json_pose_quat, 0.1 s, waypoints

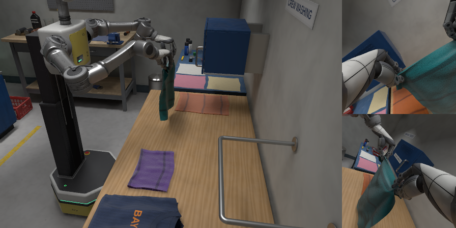R 680 -117 1219, 20 32 -93, 48 79 38, 0, tips 18 48 133, 32 58 135, 6 63 138, -11 52 132. L 678 95 1218, 37 -6 -93, -93 1 -38, 0, tips 17 -41 135, 26 -54 136, 4 -53 135, -12 -51 132. Base. Camera 922 -1505 1749, -13 85 -51, 99 16 1
{"right": {"position": [0.680, -0.117, 1.219], "rotation": [0.056, 0.267, 0.944, 0.185], "gripper": 0.000, "thumb": [0.018, 0.048, 0.133], "index": [0.032, 0.058, 0.135], "middle": [0.006, 0.063, 0.138], "ring": [-0.011, 0.052, 0.132]}, "left": {"position": [0.678, 0.095, 1.218], "rotation": [0.115, -0.685, 0.703, -0.155], "gripper": 0.000, "thumb": [0.017, -0.041, 0.135], "index": [0.026, -0.054, 0.136], "middle": [0.004, -0.053, 0.135], "ring": [-0.012, -0.051, 0.132]}, "base": [0.000, 0.000, 0.000]}

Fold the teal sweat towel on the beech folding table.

{"right": {"position": [0.682, -0.125, 1.218], "rotation": [0.055, 0.266, 0.944, 0.185], "thumb": [0.021, 0.077, 0.118], "index": [0.022, 0.042, 0.127], "middle": [0.006, 0.047, 0.130]}, "left": {"position": [0.679, 0.089, 1.218], "rotation": [0.112, -0.684, 0.705, -0.151], "thumb": [0.022, -0.076, 0.118], "index": [0.019, -0.033, 0.125], "middle": [0.005, -0.043, 0.129], "ring": [-0.012, -0.052, 0.131]}, "base": [0.023, -0.112, 0.011]}
